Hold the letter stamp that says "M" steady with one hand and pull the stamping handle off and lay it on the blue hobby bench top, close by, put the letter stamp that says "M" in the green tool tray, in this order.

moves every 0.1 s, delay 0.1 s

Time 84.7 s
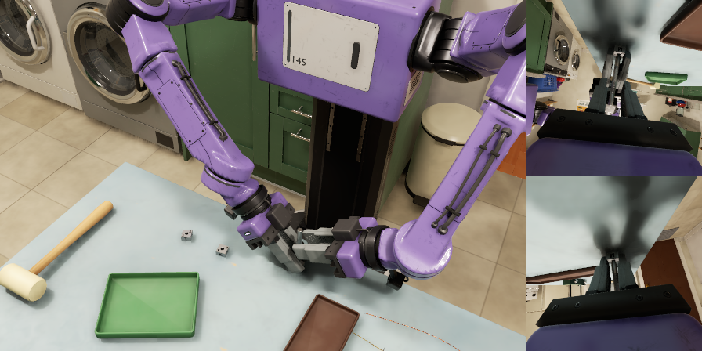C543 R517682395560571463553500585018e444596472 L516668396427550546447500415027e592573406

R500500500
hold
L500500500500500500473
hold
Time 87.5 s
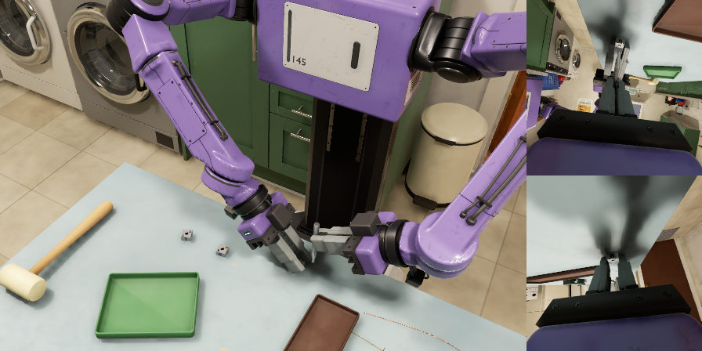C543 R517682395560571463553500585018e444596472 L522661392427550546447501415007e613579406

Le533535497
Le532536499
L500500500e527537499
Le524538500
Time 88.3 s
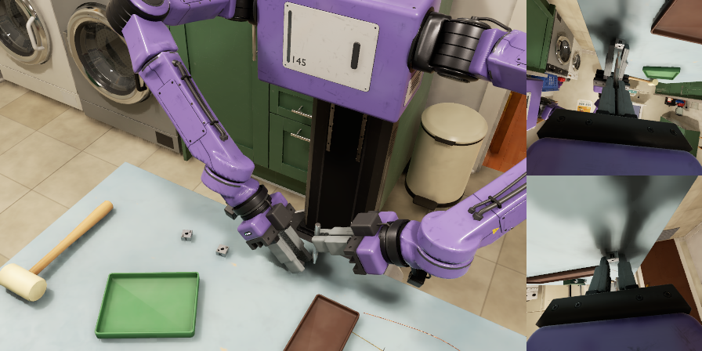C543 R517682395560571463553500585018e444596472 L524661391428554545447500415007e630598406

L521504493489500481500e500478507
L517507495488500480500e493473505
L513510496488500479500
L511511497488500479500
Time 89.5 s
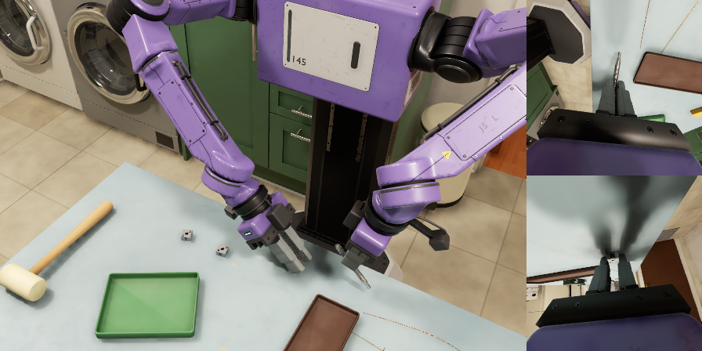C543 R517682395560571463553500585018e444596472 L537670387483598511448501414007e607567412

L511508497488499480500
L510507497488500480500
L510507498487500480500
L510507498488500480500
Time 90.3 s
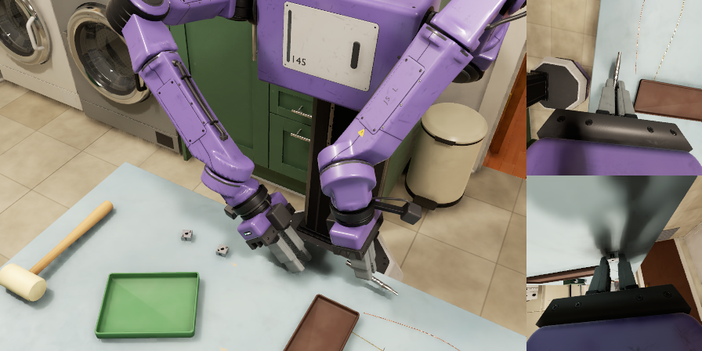C543 R517682395560571463553500585018e444596472 L544676385530594483449500414007e572560422

L504521499492500487500
L502519500
L501513499
L501507500499500499500
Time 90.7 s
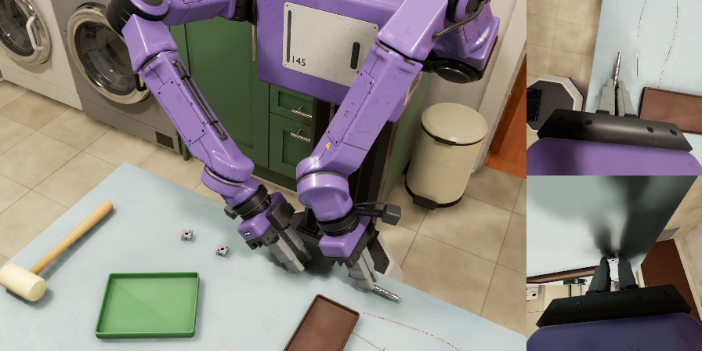C543 R517682395560571463553500585018e444596472 L545682384543587475449500414007e560565423

hold
hold
hold
L500500500500500500523
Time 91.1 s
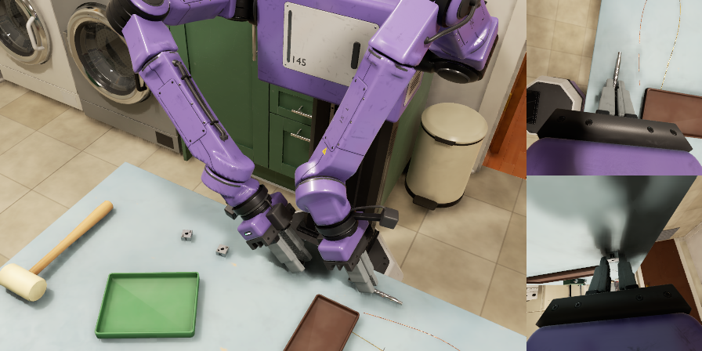C543 R517682395560571463553500585018e444596472 L545683384543587475449500414007e559565423

hold
hold
hold
L500497500
L500490500
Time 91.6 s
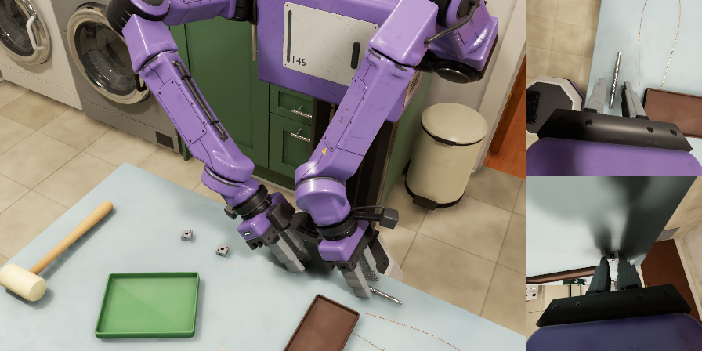C543 R517682395560571463553500585018e444596472 L545684384543587475449500414030e559565423

L500480500
L500469501
R500496500 L500461501
R500488500 L500458500
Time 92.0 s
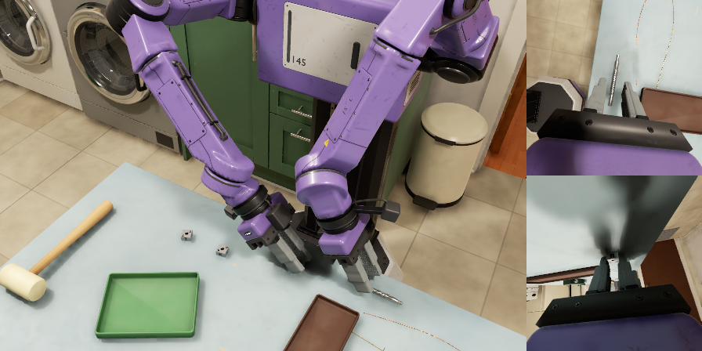C543 R517682395560571463553500585018e444596472 L545676384543587475449500414030e564560427

R500479500 L500461500
R500476500 L500470500
R500478500 L500479501
R500486500
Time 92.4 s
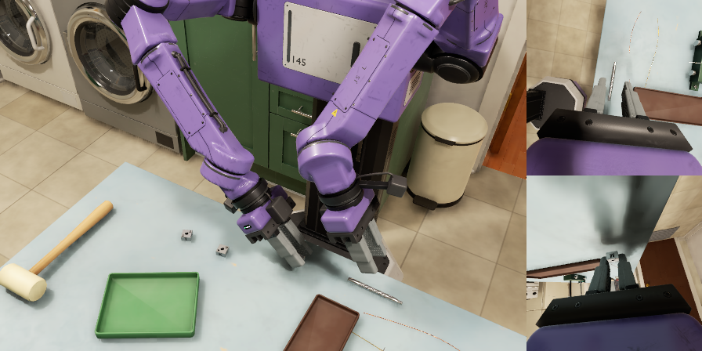C543 R517676395560571462553500585018e444591474 L545664384543587474449500414030e569555431

R500493500 L500495500
hold
hold
hold
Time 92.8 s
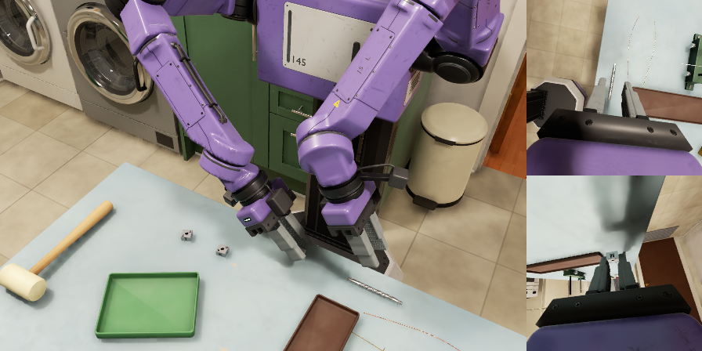C543 R517673395560571463553500585018e444590474 L545662384543587475449500414030e570554431

R491497497
R481494494500502500500
R465491488500503500500
R453490484500505500500
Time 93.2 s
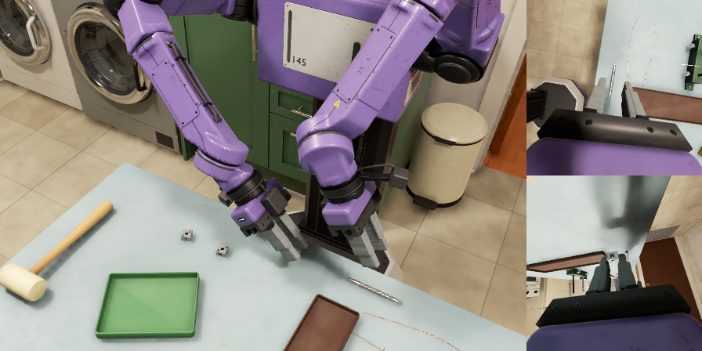C543 R512672393559571462554500584018e441591476 L545662384543587475449500414030e570554431

R443492481500506500500
R438496480500508500500
R436499479500508500500
R436500478500509500500
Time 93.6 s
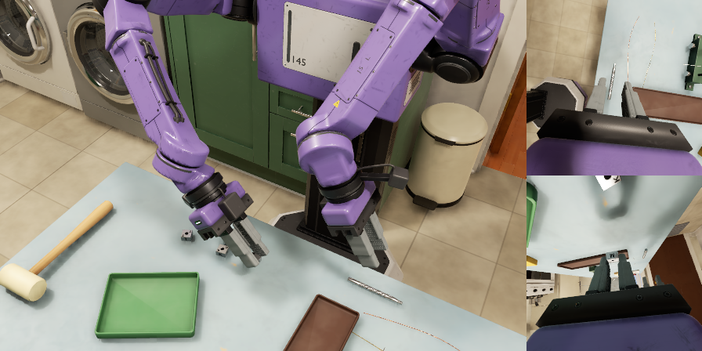C543 R492670387556571457560500580018e435594481 L545662384543587475449500414030e570554431

R436500478500509500500
R436501478500509500500
R435501479500509500500
R438503480500508500500
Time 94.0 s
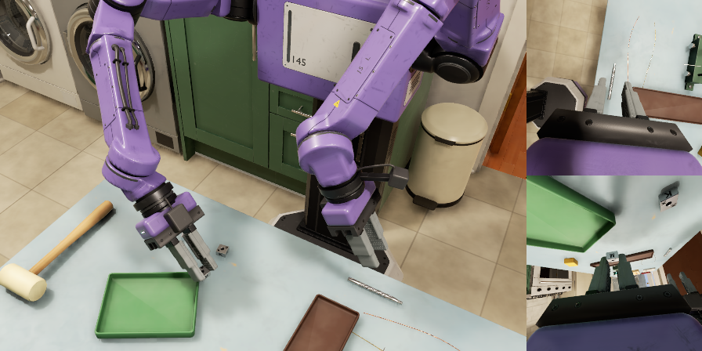C543 R470670379552570452568500573018e431599483 L545662384543587475449500414030e570554431

R448509483500507500500
R461517487500505501500
R475524491
R485526495
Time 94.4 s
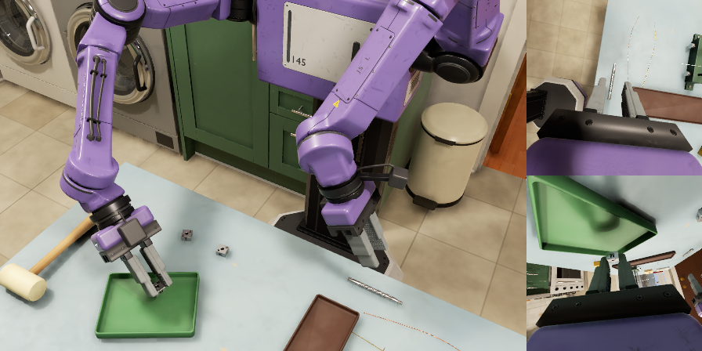C543 R455675375549571449573500569018e431606481 L545662384543587475449500414030e570554431

R493522497
R497516499
R499509500
hold
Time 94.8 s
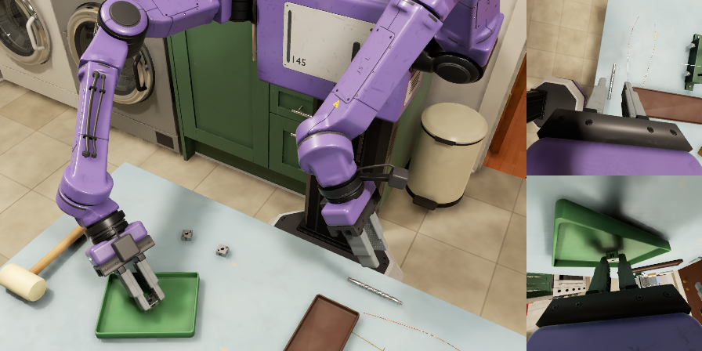C543 R453681374548571449573500569018e432610480 L545662384543587475449500414030e570554431

hold
R500500500
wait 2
R500500500500500500524
hold
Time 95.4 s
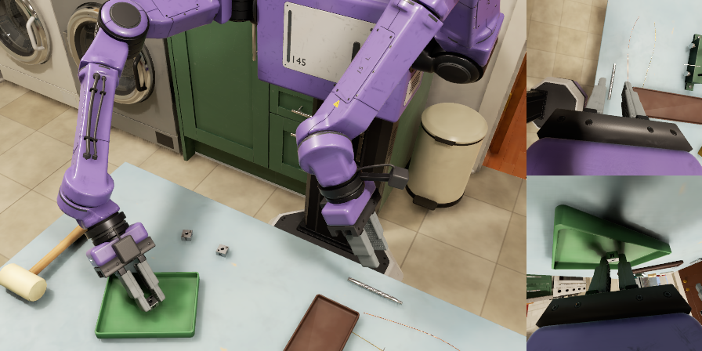C543 R453681374548571448573500569018e432610480 L545662384543587475449500414030e570554431

hold
hold
R499495501
R498486502
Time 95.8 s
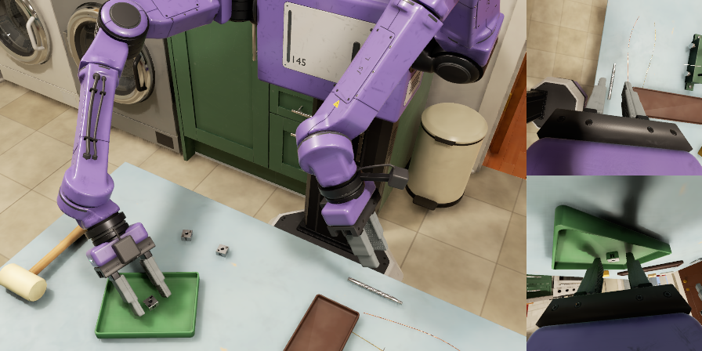C543 R453681374548571448573500569042e432610480 L545662384543587475449500414030e570554431

R496473504
R494460508
R491452510
R489450512
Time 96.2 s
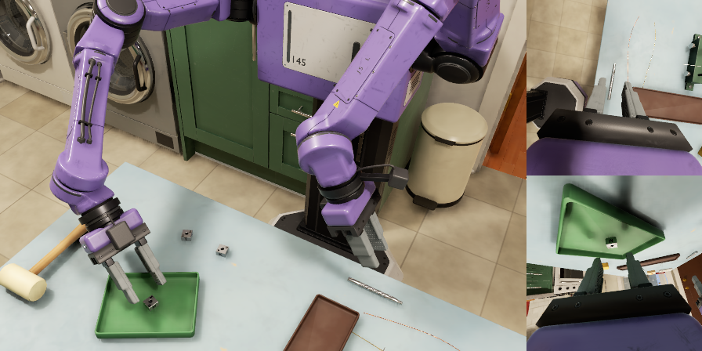C543 R451670376548571448573501568042e430603484 L545662384543587475449500414030e570554431

R489456512
R491465510
R495477506
R497488503
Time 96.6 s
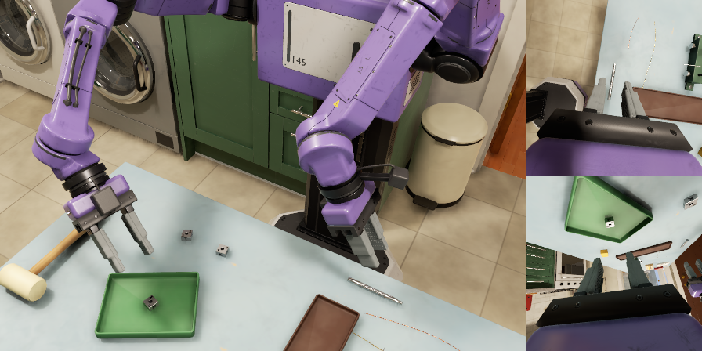C543 R448657380548571448573500568042e428596489 L545662384543587475449500414030e570554431

hold
hold
hold
hold
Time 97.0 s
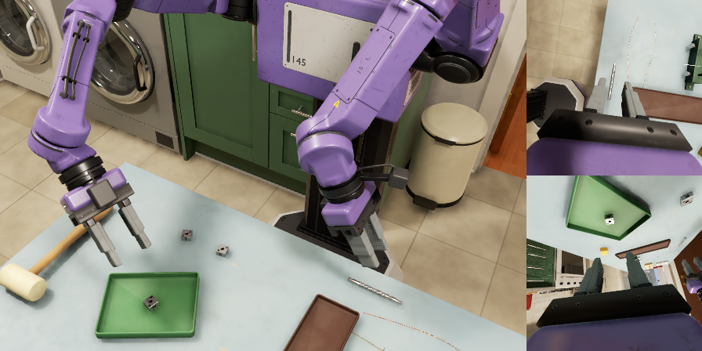C543 R448656380548571448573500569042e428595489 L545662384543587475449500414030e570554431

hold
hold
hold
hold
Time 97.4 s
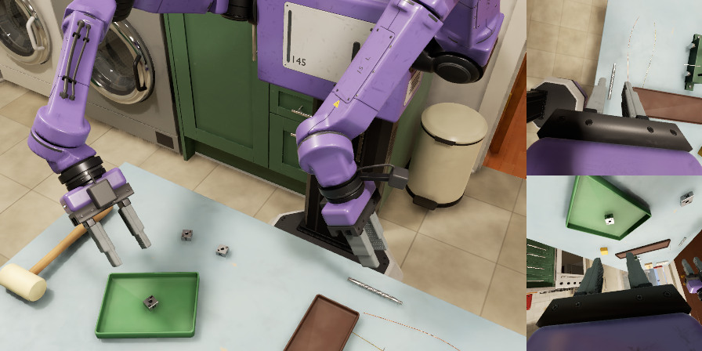C543 R448656380548571448573500569042e428595489 L545662384543587475449500414030e570554431

hold
hold
hold
hold
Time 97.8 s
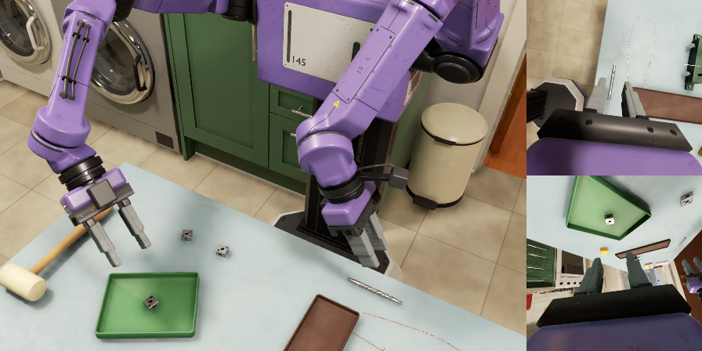C543 R448656380548571448573500569042e428595489 L545662384543587475449500414030e570554431

done
